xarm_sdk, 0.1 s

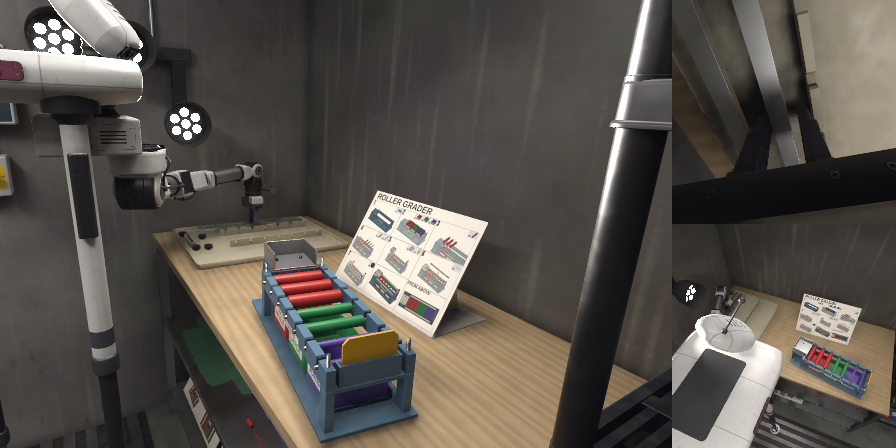R 723 478 31, 0 -1 -100, -4 -100 1, 29. Base. Camera 97 -1164 516, 51 82 -27, 85 -52 4
arm.set_servo_cartesian([723.5, 477.6, 31.2, 179.4, -0.1, -2.2])
arm.set_gripper_position(226)
base.move(0.0, 0.0, 0.0)

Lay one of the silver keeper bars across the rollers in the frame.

arm.set_servo_cartesian([723.5, 477.6, 31.0, 179.4, -0.2, -2.2])
arm.set_gripper_position(2)
base.move(0.0, -0.3, 0.0)
